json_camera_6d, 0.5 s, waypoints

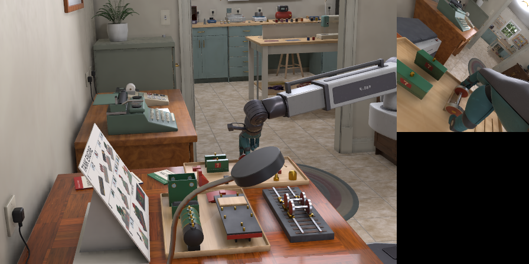R 175 96 1962, 3 96 27, -10 -27 96, 69, tips 15 5 122, 24 90 123, 6 90 123, -9 31 78, -18 33 70. Base. Camera 659, -3 -96 -26
{"arm": {"position": [0.175, 0.096, 1.962], "rotation": [-0.995, 0.053, -0.087, -0.098, -0.267, 0.959], "gripper": 0.069, "thumb": [0.015, 0.005, 0.122], "index": [0.024, 0.090, 0.123], "middle": [0.006, 0.090, 0.123], "ring": [-0.009, 0.031, 0.078], "little": [-0.018, 0.033, 0.070]}, "base": [0.000, 0.000, 0.000]}

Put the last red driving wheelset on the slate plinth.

{"arm": {"position": [0.176, 0.102, 1.964], "rotation": [-0.995, 0.053, -0.087, -0.098, -0.266, 0.959], "gripper": 0.063, "thumb": [0.015, 0.010, 0.122], "index": [0.024, 0.086, 0.123], "middle": [0.006, 0.085, 0.123], "ring": [-0.009, 0.031, 0.077], "little": [-0.017, 0.032, 0.070]}, "base": [0.000, 0.000, 0.000]}
